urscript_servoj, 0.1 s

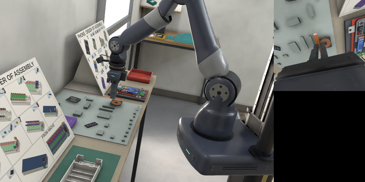R joints 37 38 94 0 48 -17, 406 -257 50, 0 0 -100, -35 -94 0, 10. Torso joints 525. Base. Camera 589 927 584, -21 -90 -39, -98 17 14
servoj([0.6424, 0.6669, 1.6365, 0.0060, 0.8383, -0.2940])
rq_move(231)
set_torso([0.525])
set_base([0.000, 0.000, 0.0000])

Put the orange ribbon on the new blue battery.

servoj([0.7579, 0.6707, 1.6139, 0.0039, 0.8590, -0.4078])
rq_move(236)
set_base([0.000, 0.000, 0.0001])
